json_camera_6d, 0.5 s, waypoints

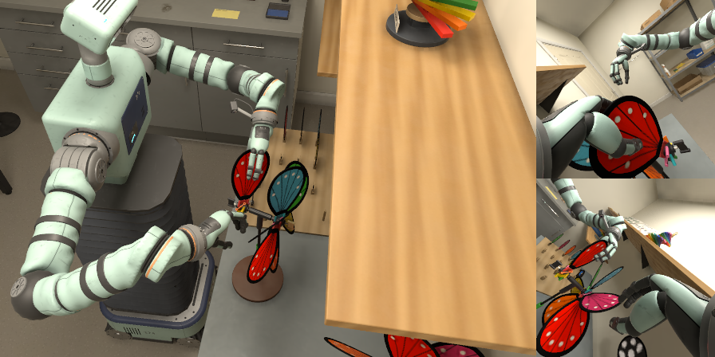R -69 116 886, 40 43 81, 56 -81 15, 26, tips 13 20 104, 20 59 106, 5 58 105. L -39 -15 1060, -20 88 43, -9 -45 89, 26, tips 14 -20 105, 20 -59 105, 5 -58 105. Base. Camera 1994, 3 -66 -75
{"right": {"position": [-0.069, 0.116, 0.886], "rotation": [-0.721, -0.395, 0.569, 0.564, -0.812, 0.152], "gripper": 0.026, "thumb": [0.013, 0.020, 0.104], "index": [0.020, 0.059, 0.106], "middle": [0.005, 0.058, 0.105]}, "left": {"position": [-0.039, -0.015, 1.060], "rotation": [-0.976, -0.136, -0.169, -0.091, -0.449, 0.889], "gripper": 0.026, "thumb": [0.014, -0.020, 0.105], "index": [0.020, -0.059, 0.105], "middle": [0.005, -0.058, 0.105]}, "base": [0.000, 0.000, 0.000]}

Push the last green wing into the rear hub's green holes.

{"right": {"position": [-0.069, 0.116, 0.887], "rotation": [-0.722, -0.394, 0.569, 0.564, -0.812, 0.152], "gripper": 0.026, "thumb": [0.013, 0.020, 0.104], "index": [0.020, 0.058, 0.105], "middle": [0.005, 0.058, 0.105]}, "left": {"position": [-0.024, -0.097, 1.026], "rotation": [-0.976, -0.136, -0.168, -0.091, -0.449, 0.889], "gripper": 0.027, "thumb": [0.014, -0.020, 0.105], "index": [0.020, -0.059, 0.105], "middle": [0.005, -0.058, 0.105]}, "base": [0.000, 0.000, 0.000]}
